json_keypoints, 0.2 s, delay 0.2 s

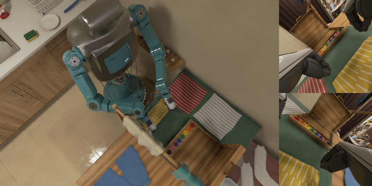R 578 -116 871, 6 0 -100, 99 -9 6, 0, tips 15 43 124, 21 53 125, 4 50 125. L 558 72 870, 6 1 -100, -100 5 -6, 0, tips 14 -43 124, 22 -52 126, 4 -49 125. Base. Camera 755 -288 2226, -30 19 -94, 66 75 -6
{"right": {"points": [569.9, -115.9, 990.5, 567.7, -115.5, 870.1, 587.5, -117.2, 871.3], "thumb": [14.7, 42.9, 123.9], "index": [20.6, 53.2, 125.0], "middle": [4.4, 50.4, 125.1]}, "left": {"points": [550.7, 71.2, 990.1, 548.0, 72.4, 869.7, 567.9, 71.3, 870.9], "thumb": [14.3, -42.7, 124.3], "index": [22.1, -51.7, 125.6], "middle": [3.7, -49.4, 125.2]}, "base": [0.0, 0.0, 0.000]}

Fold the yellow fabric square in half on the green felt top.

{"right": {"points": [569.7, -115.8, 985.9, 558.8, -115.1, 865.4, 589.6, -117.3, 866.5], "thumb": [14.8, 34.5, 124.0], "index": [20.7, 58.3, 125.2], "middle": [4.4, 58.1, 125.1]}, "left": {"points": [544.4, 67.4, 985.3, 533.5, 68.9, 864.8, 563.7, 67.2, 865.9], "thumb": [14.4, -34.2, 123.8], "index": [21.6, -59.9, 125.7], "middle": [3.7, -58.2, 125.0]}}
